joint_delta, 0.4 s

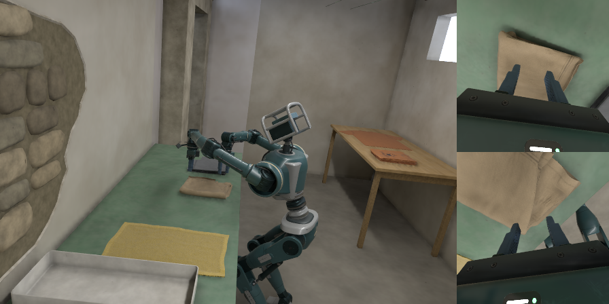R joints 100 14 -82 99 -76 92 -75, 381 34 129, -4 12 -99, -32 -94 -10, 50. L joints 112 14 -112 62 -66 93 68, 557 121 127, -5 11 -99, 42 -90 -12, 47. Torso joints 257. Base. Camera -467 1696 866, 42 -85 -31, -88 -47 10

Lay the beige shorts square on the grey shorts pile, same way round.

R522468481487506503681500 L506546507547499475503504 B500500500
